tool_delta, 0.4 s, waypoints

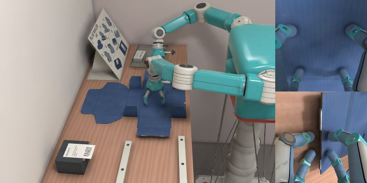R 73 1016 1636, -4 86 -51, -75 -37 -55, 33, tips 0 -24 123, 23 0 123, 0 23 123, -23 0 123. L 46 1024 1375, -1 100 1, 65 1 -76, 100, tips 0 57 123, 57 0 123, 0 -56 123, -57 0 123. Base. Camera 1928, -2 58 82, 100 4 0

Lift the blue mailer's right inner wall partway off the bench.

R525528507495505500501t500500500i500500500m500500500r500500500 L500501511499500500501t500499500i501500501m500499500r501500500
